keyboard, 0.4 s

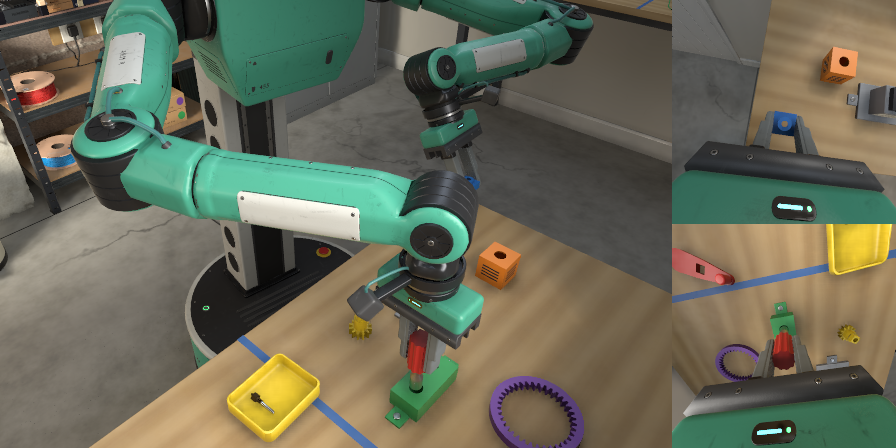R 102 534 426, 1 100 -1, -73 1 69, 25. L 237 553 819, 37 86 -34, -69 0 -73, 29. Base. Camera 630, 0 62 79, 100 0 0

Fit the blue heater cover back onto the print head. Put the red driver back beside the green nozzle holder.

R> f3 w1 x25 L> x9
